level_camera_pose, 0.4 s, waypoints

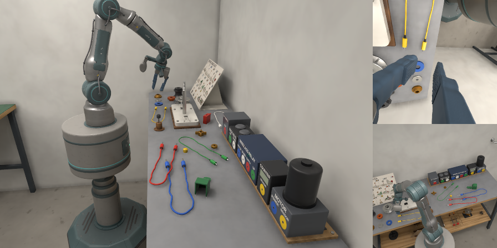R -198 426 1572, -30 92 24, -95 -31 1, 34. Base. Camera 586, 0 40 92, 100 0 0
R450607643470592524405469501034 B500500500

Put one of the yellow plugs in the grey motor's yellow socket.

R450630643
